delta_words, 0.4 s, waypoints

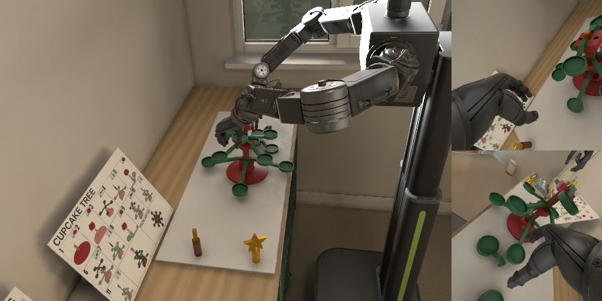R 62 865 1426, -1 100 0, -34 0 -94, 80, tips 13 -7 104, 20 85 105, 6 85 105, -8 33 55, -18 33 50. L -39 697 1034, 0 100 0, 85 0 -53, 28, tips 13 -19 104, 19 -59 106, 5 -59 105, -8 -33 56, -18 -33 50. Base. Camera 991, -4 57 82, 100 8 0

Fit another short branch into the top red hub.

R right 74 down 64 near 23 ccw 18 tipright 1 open 1t500501501m500500501r500500499l500500499 L right 0 close 1t500500500m500501500r500500500l500500500 B500500500
